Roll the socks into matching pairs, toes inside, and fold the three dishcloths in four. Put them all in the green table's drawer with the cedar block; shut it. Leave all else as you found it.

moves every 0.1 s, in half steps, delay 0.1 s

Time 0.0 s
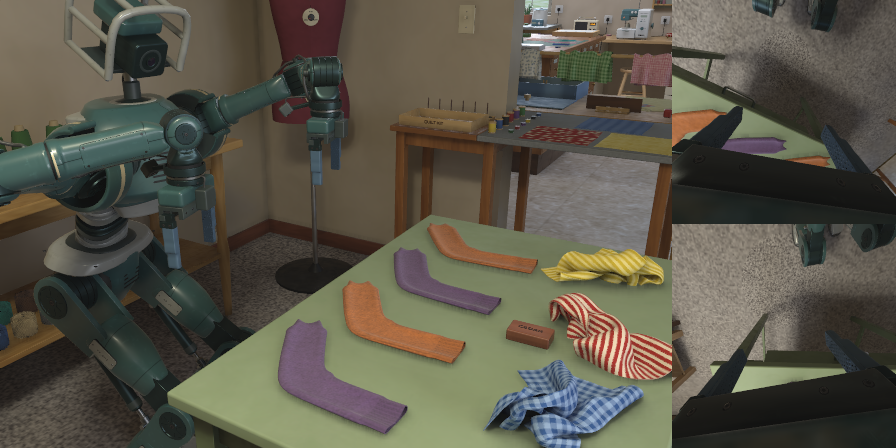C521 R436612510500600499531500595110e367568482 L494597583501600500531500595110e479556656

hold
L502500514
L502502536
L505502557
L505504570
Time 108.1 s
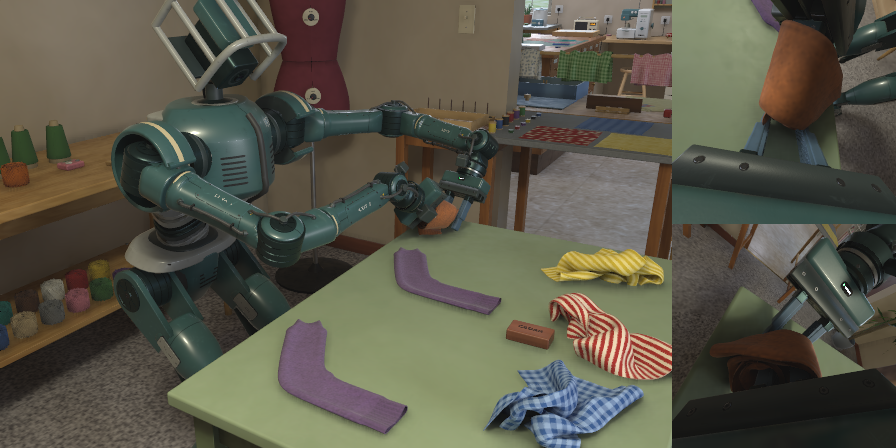C521 R562634609565554554568427492013e472612528 L564638609458581459430500571035e537590688

L500500500
L500500500500500500497
hold
L500500500500500500497
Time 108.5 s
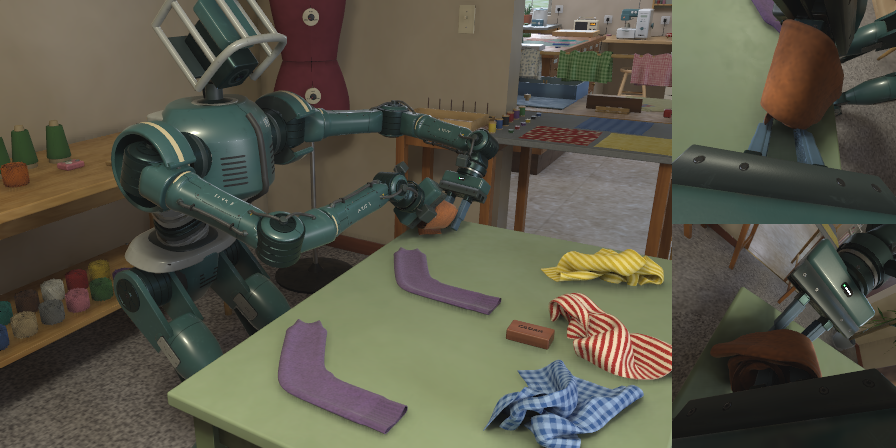C521 R562634609564554554568427492013e472612528 L564638609458581459430500571029e537590688

hold
L500500500500498500497
hold
L500500500500500500497
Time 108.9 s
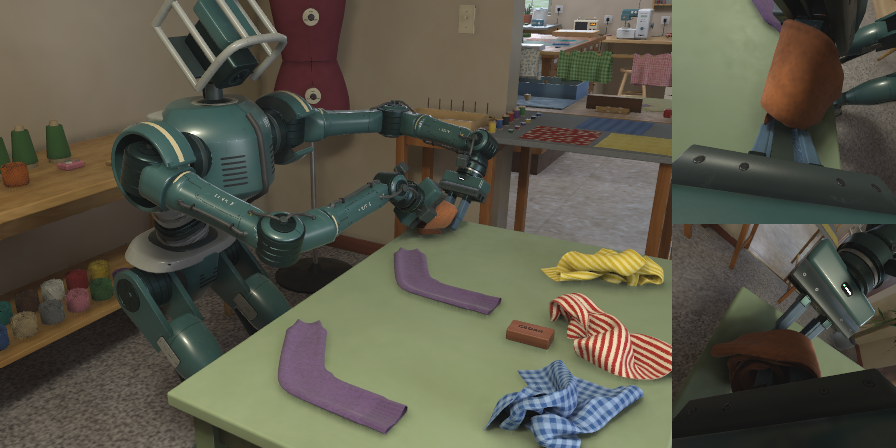C521 R562634609564554554568427492013e472612528 L564638609458581459429500571023e537590688

L500500500500500500519
L503496501
L504494502500500500535
L505490504
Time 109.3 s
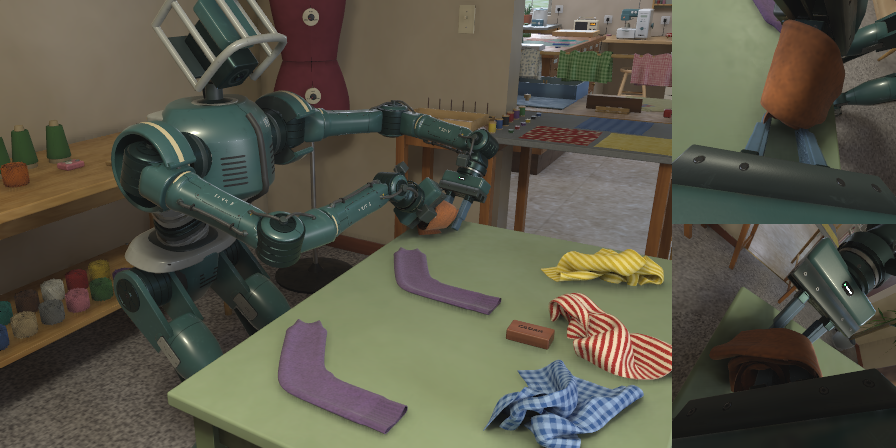C521 R562634609564554554568427492013e472612528 L565637610458581459429500571043e537589688

L506488506500500500524
L510482508
R502498499499500498500 L514474510500500500513
R508496495494496494500 L520464513
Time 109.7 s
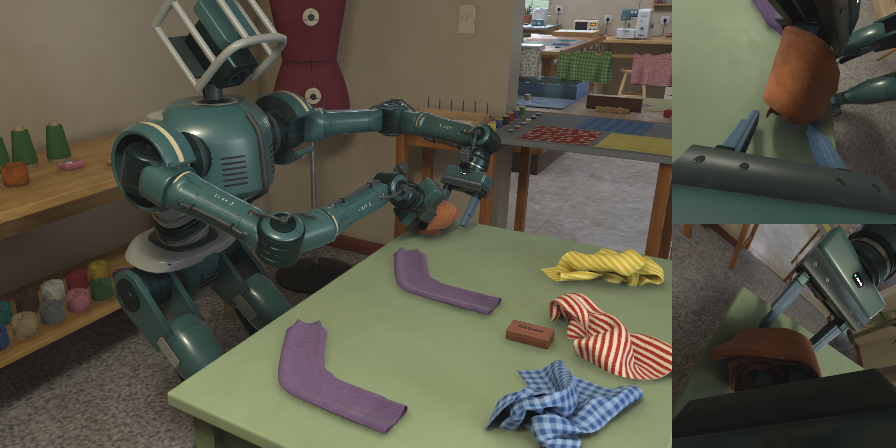C521 R562634609565554554568427492013e472612528 L567634611458581459429500571074e537588688

R518492491487490491500 L524458515500500500507
R531486482485488488500 L526458514
R541482476484488486500e513468506 L523460514500500500507
R546482472484488486500e515468512 L520466509
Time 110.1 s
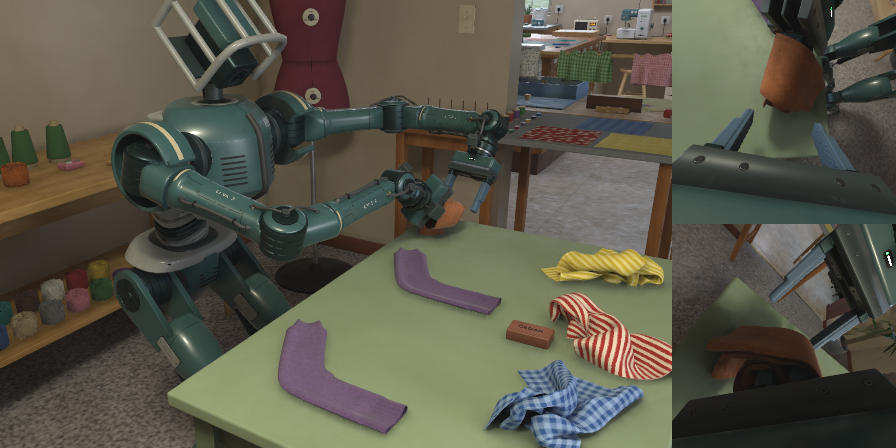C521 R568631606564554554562422505013e475607529 L572625614458581458429500571088e538586686

R546482475484488486500e514474517 L513474506
R539486482484488486500e510484520 L506482498498502501500
R527490487485488488500e511486517 L501490494497504502500
R512498497490492492500 L495492489496504505500
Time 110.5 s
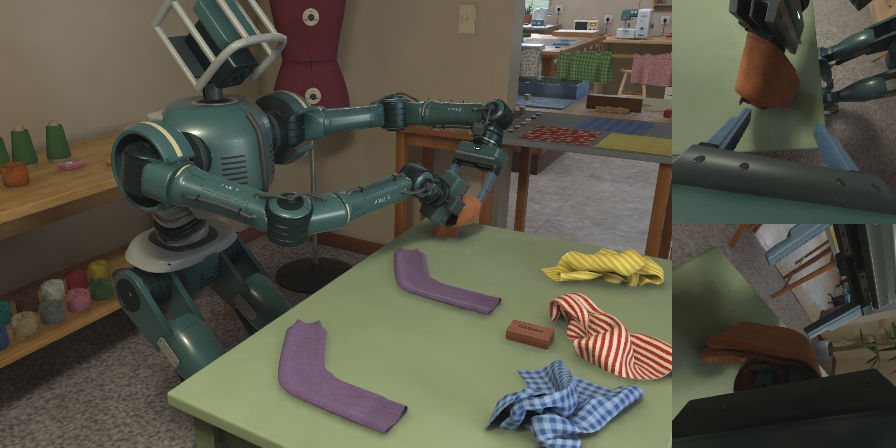C521 R576628602564555554554418519013e477603533 L573620614457580458430500572088e539585684

R502506503494496494500 L490494485496504505500
R495512510495498496500 L487494480496504505500
R491516513496498498500 L488496477498504504500
R487520513498498497500 L487496475498504504500
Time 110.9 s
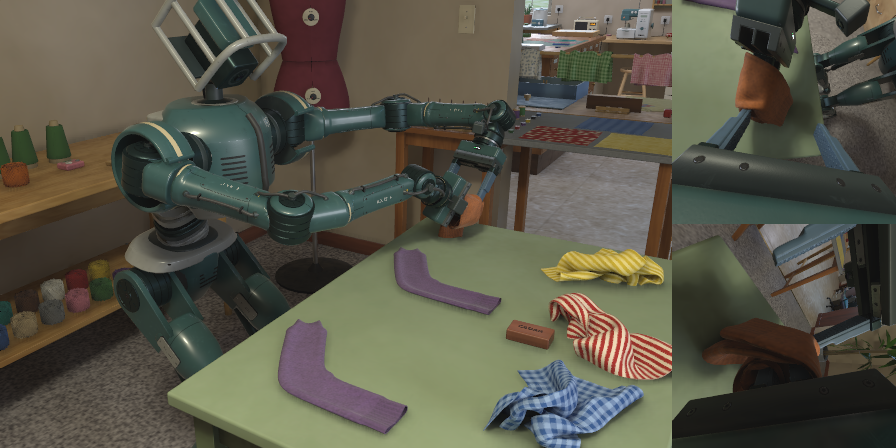C521 R576630604564555553551417524013e477604533 L571619611453577457432500574088e540585682

R487524513498498497500 L485496476495504503500
R485522514496496498500 L485496476495504503500
R485520514 L486496478496504505500
R489518512497498499500 L488496482496504505500
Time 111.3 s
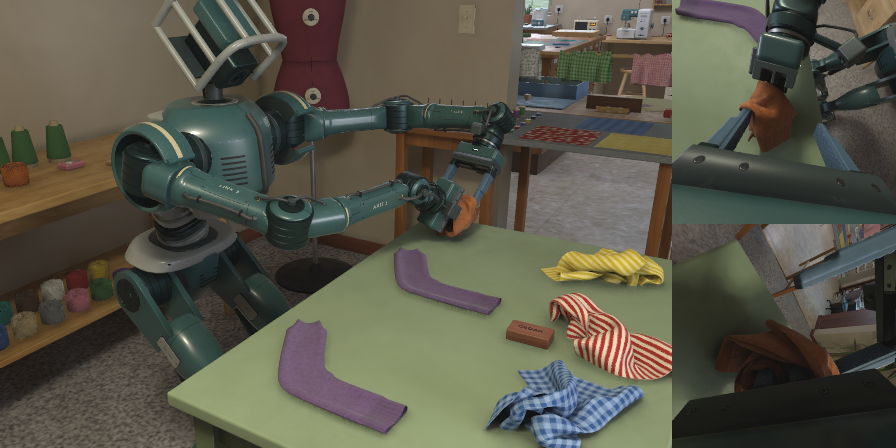C521 R573635607564554554548417527013e476606533 L568618606450575457435500576088e540586680

R492516510499498498500 L490496485
R494510506499498498500 L495496492497502502500
R498504501 L498498497
hold
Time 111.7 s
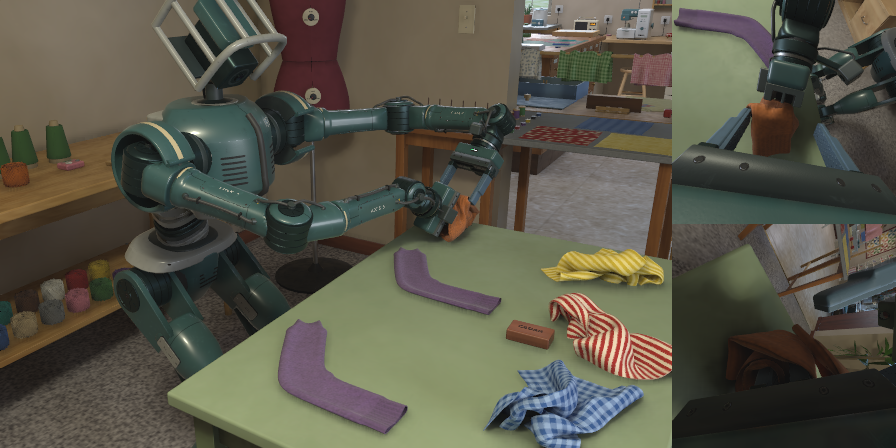C521 R572637608564554554547416528013e476608533 L567618604448573456436500577088e541586679

hold
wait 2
R500500500500500500497e500500500 L509488506e501488497
R500500500500500500494e502496499 L516474511
L521464515
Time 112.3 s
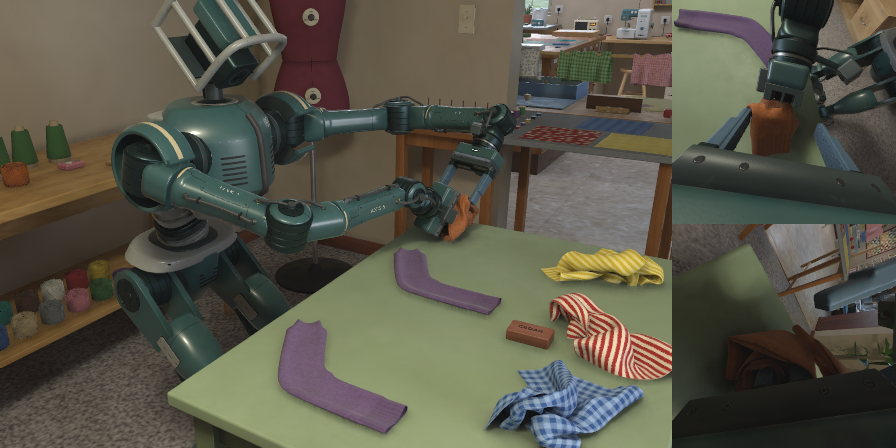C521 R572637608564554554547416528007e476607533 L568616605448573456436500577088e541584678

L524462518
L526462521
R500498500499500498500 L526464521502500499500
R500494500498498489500 L525470520503498498500
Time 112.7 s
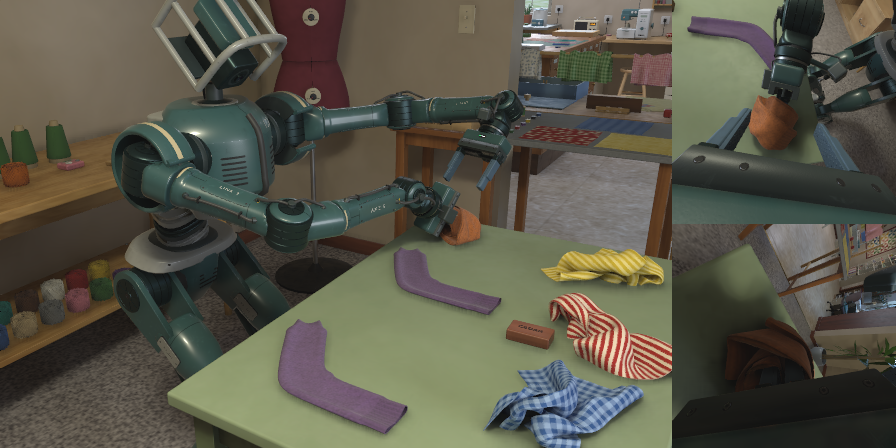C521 R572637608564554554547416528005e476607533 L573608609448573456436500577088e542581675

R502488499498494478500 L524478518506496494500
R501480497497492473500 L523480521506496491500
R499472498497494473500 L522482519509496492500
R498462497497494473500 L523482521509496492500
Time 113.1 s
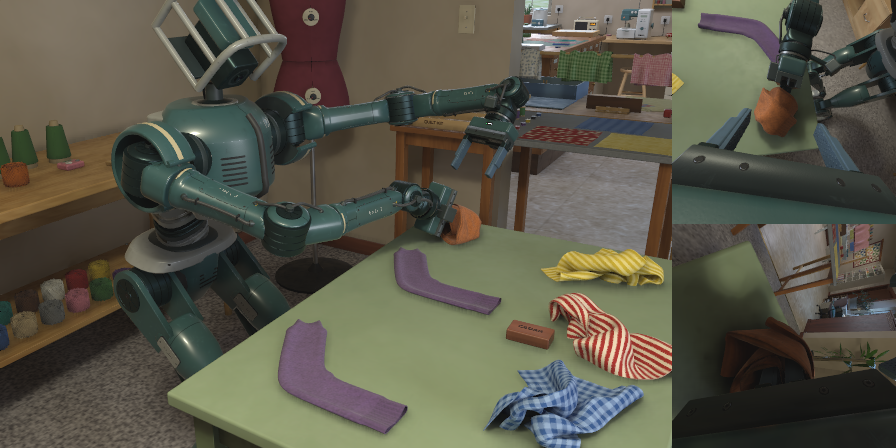C521 R572634608570545556533411531005e474609529 L578603613452577458434500575088e542578674

R498458497497494473500 L523484521507496493500
R498454494496494472500 L522484524506496491500
R498452497497494473500 L521486522509496492500
R497448495497492473500 L521486522509496492500
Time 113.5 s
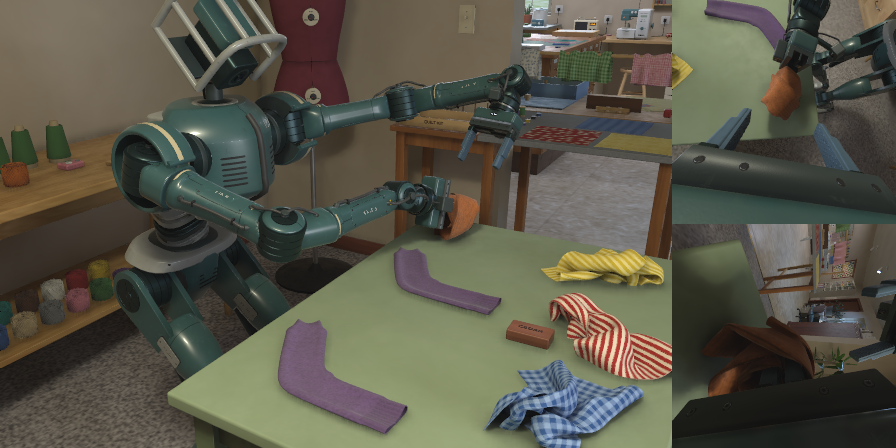C521 R572625607575532558514407534005e473610526 L583600617458582461432500573088e542575673

R497450495497492473500e493490481 L522488519507496493500
R497452495497494473500e494490483 L522488519506496491500
R495456496497494473500 L519488519506496491500
R494460494496494472500 L517488520507496493500
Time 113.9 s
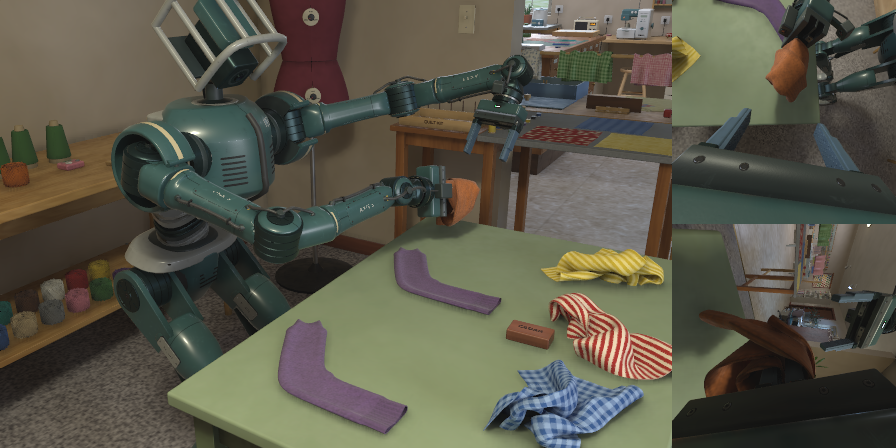C521 R571615606577519561494407537005e472608522 L587597622464586464429500571088e542572671

R495464496496494472500 L515490516509496492500
R497470495493498471500 L514492515509496492500
R498474494489502472500 L512494511507496493500
R497476492486506471500 L509496506504498495500
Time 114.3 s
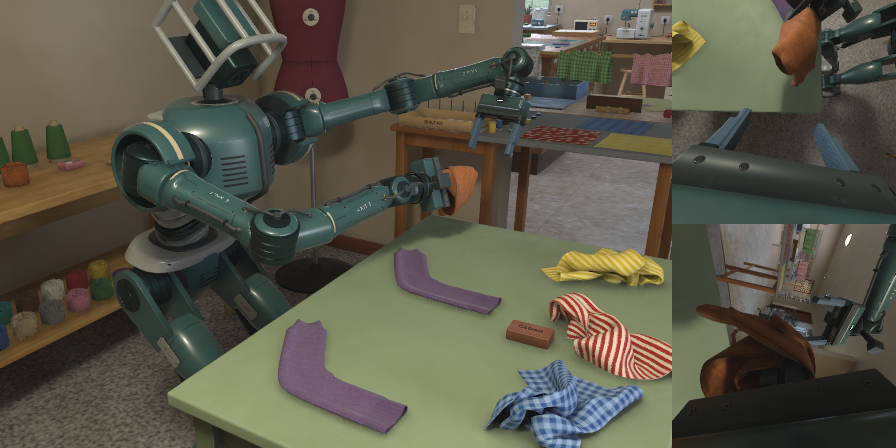C521 R570607605577506563474412540005e470611522 L590595625470590468427500569088e541570671

R497476492488508470500
R497478492488508470500
R497478492485506469500
R496476493485506469500
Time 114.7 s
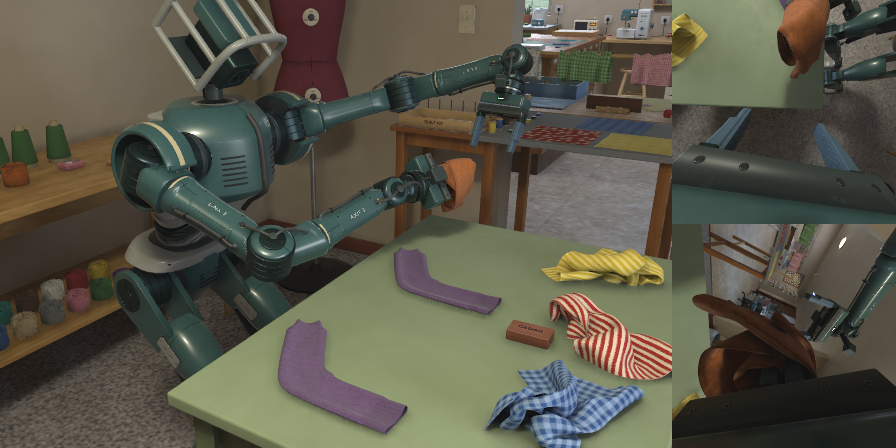C521 R570602603581495559458424550005e467619524 L591595626471591469427500568088e541570670

R496478493488506470500
R497480495488506470500
R497480495487506468500
R495480496486506471500
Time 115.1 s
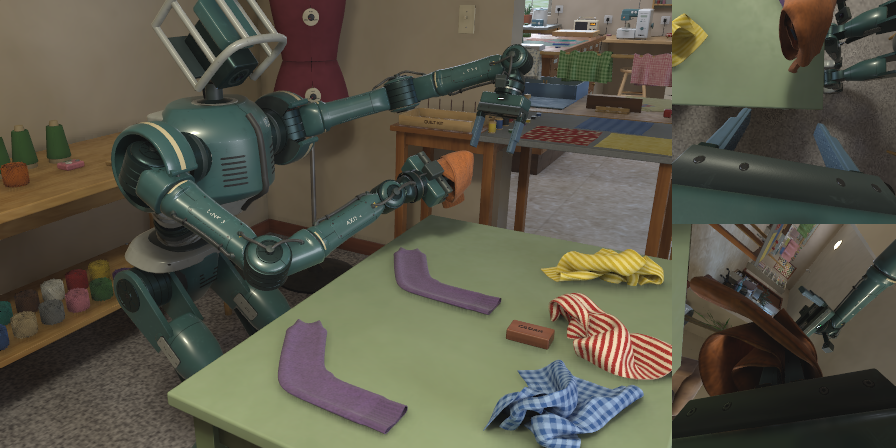C521 R569598602580482557445441559005e466625527 L591595626471591469427500568088e541570670

R494482494486506471500
R494484494487508468500
R497486495487508468500
R498486497486506471500
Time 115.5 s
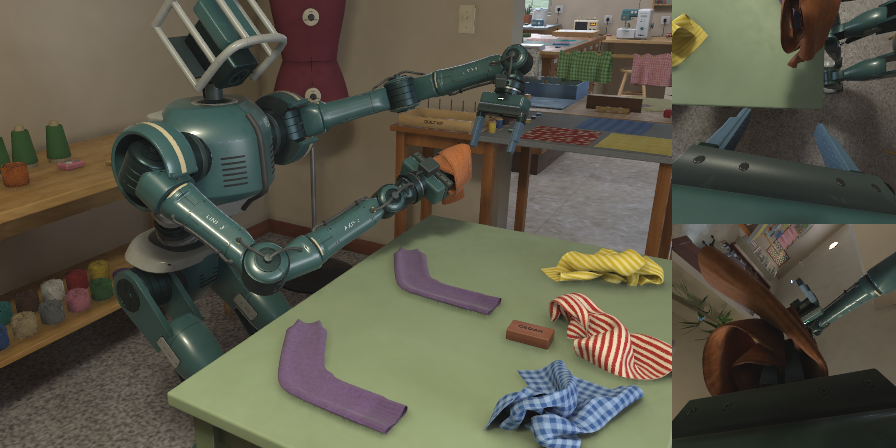C521 R568594601578470555437460567005e464630531 L591595626471591469427500568088e541570670

R497486495487506473500
R496492498493504481500
hold
hold
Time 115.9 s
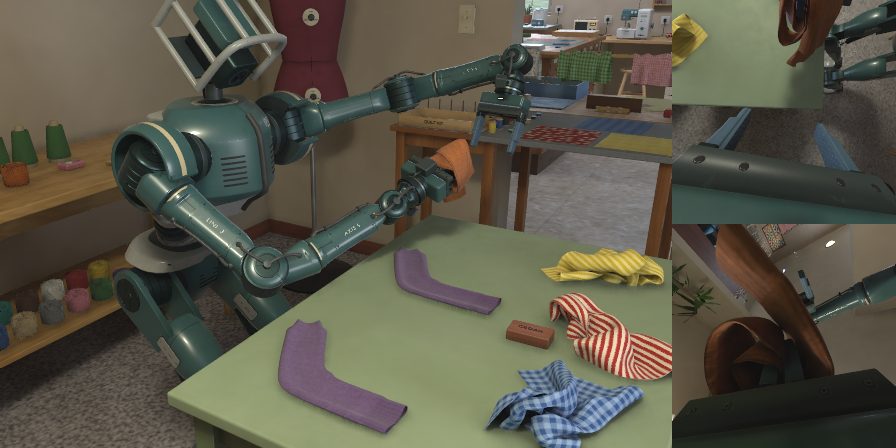C521 R567592600574462555434476572005e464631533 L591595626471591469427500568088e541570670

hold
hold
hold
hold
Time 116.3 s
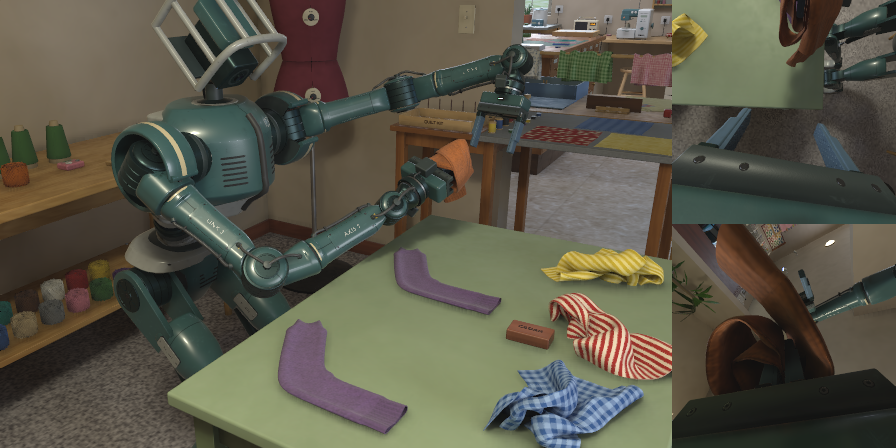C521 R567592600574462555434476571005e464631533 L591595626471591469427500568088e541570670

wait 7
R500496500488504493500
R499494498477510486500
R499492498472512482500
R499494498472512482500
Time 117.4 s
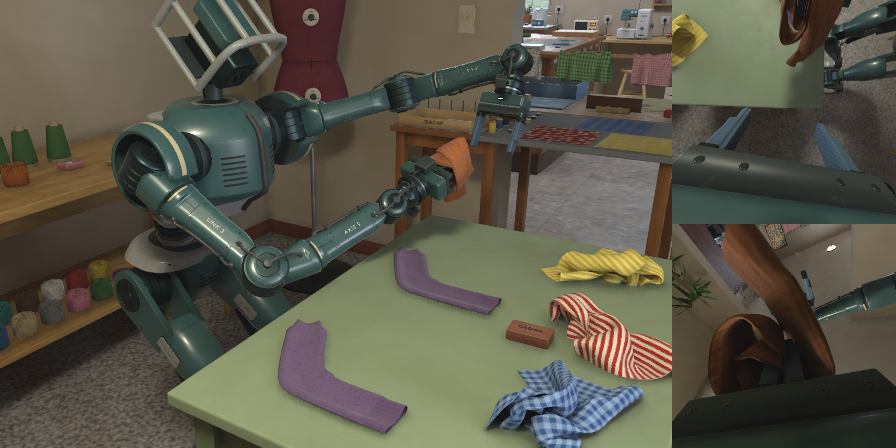C521 R567591600574463556436488576005e464630532 L591595626471591469427500568088e541570670

R499492498471512481500
R499492498471510481500
R500492500471510481500
R500494500472510482500
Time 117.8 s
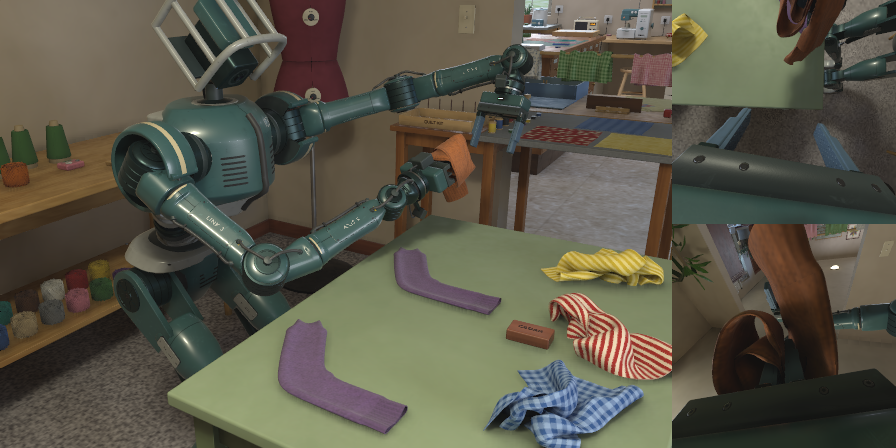C521 R567589600574465558443513581005e465627529 L591595626471591469427500568088e541570670

R499492498471510481495
R499492498473510480500
R499492498474510481500
R497492499474510481500
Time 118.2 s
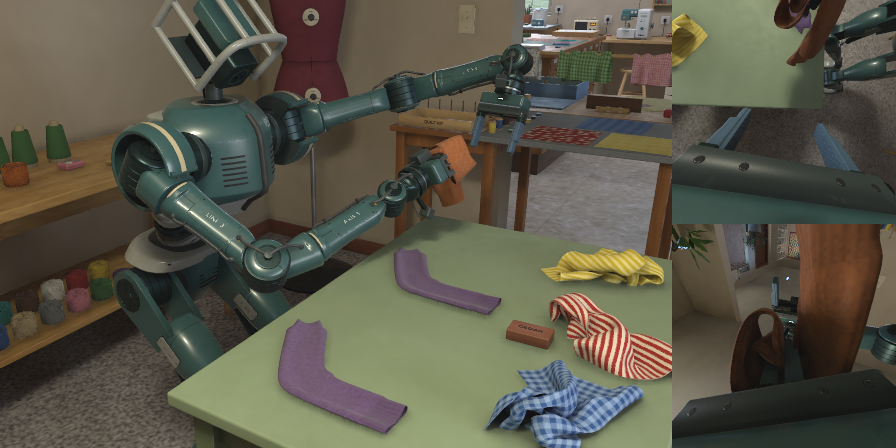C521 R567588600573467560452537580004e466625527 L591595625471591469427500568088e541570670

R499492498473510480500
R500494500473510480500
R500494500473510480500
R499492498473510480500
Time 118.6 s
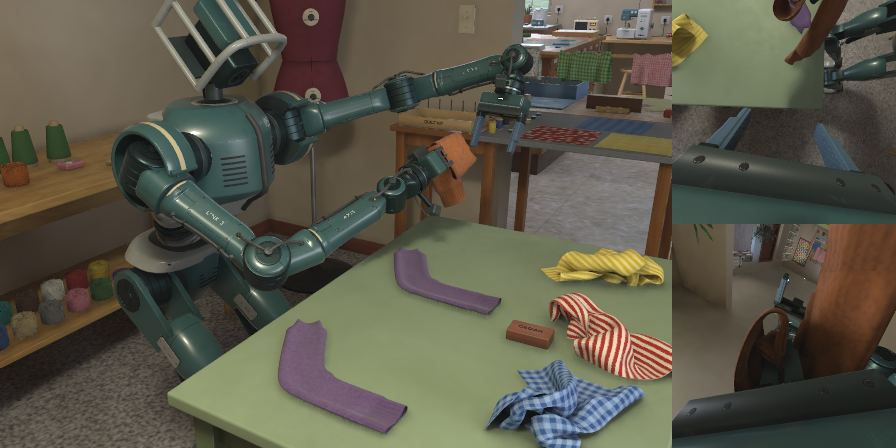C521 R567586599573468561465558573004e466623525 L591595626471591469427500568088e541570670

R499492498471510478500
R499492498471508478500
R499492498474508479500
R499492498474508479500
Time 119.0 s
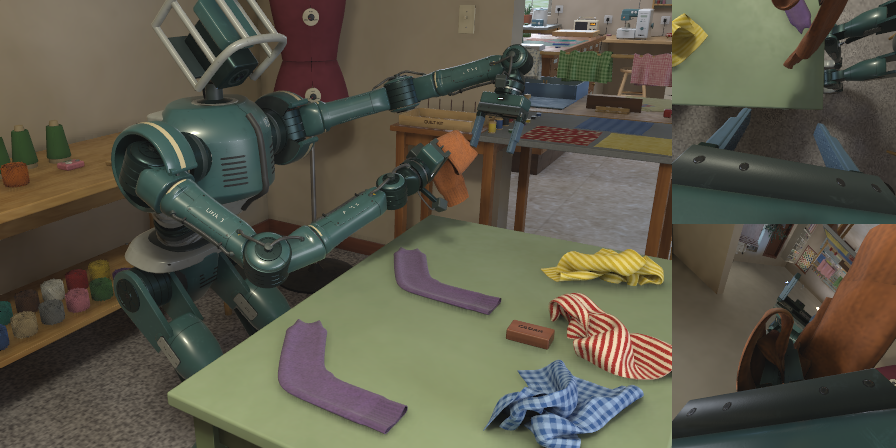C521 R567584599572469563480577561004e467620524 L591595626471591469427500568088e541570670

R499492498474508479500
R499492498473508477500
R497494499473508477500
R497492499474508479500
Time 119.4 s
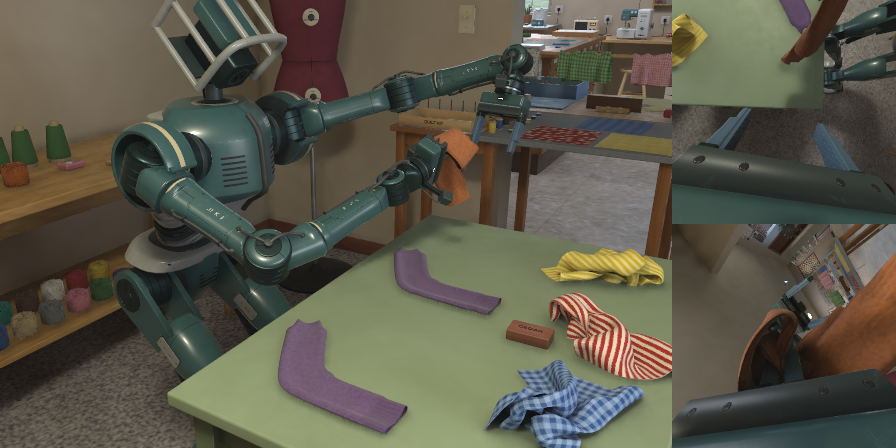C521 R566583599570470564496589546004e467619523 L591595626471591469427500568088e541570670

R497492499474508479500
R500492500475508476500
R500492500475508476500
R499492498473508477500
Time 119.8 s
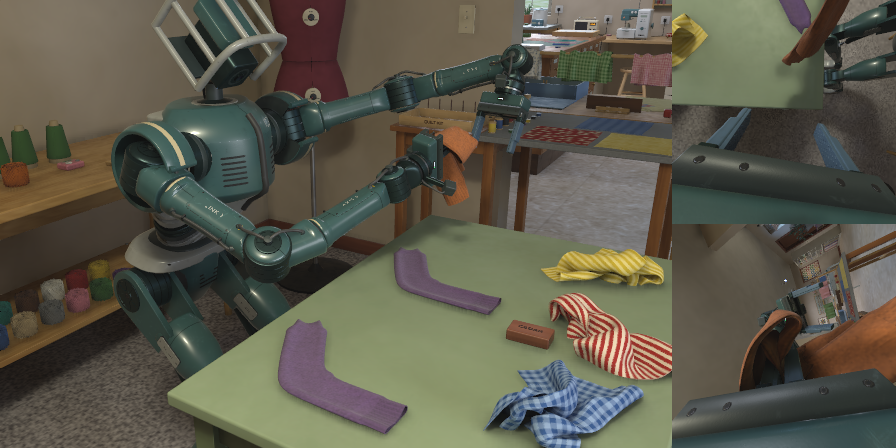C521 R566581598569470566514595528004e467617522 L591595626471591469427500568088e541570670

R498492497473508477500
R499494498474508479500
R499492498476506477500
R499492498475506476500
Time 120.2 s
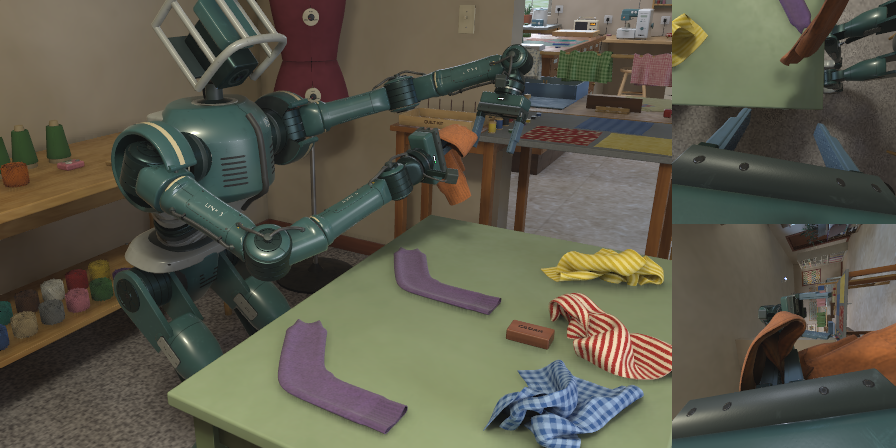C521 R566580598568472568531595509004e468615521 L591595626471591469427500568088e541570670

R499492498475508476500e502500503
R498492501473508477500e501498502
R498492501473506477500e502494499
R499492498475506476500e502494499
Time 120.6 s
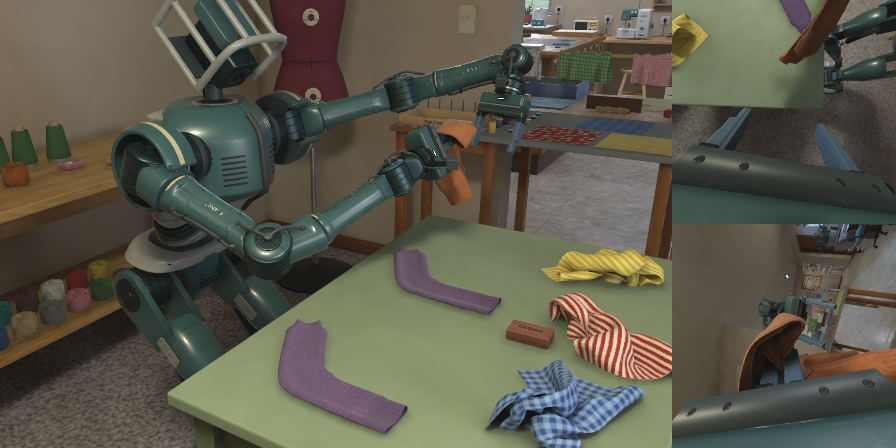C521 R565578598567473569546588489004e468615521 L591595626471591469427500568088e541569671

R499492498475508476500e502496499
R499492498475508476500
R499492498475506476500
R499494498475506476500
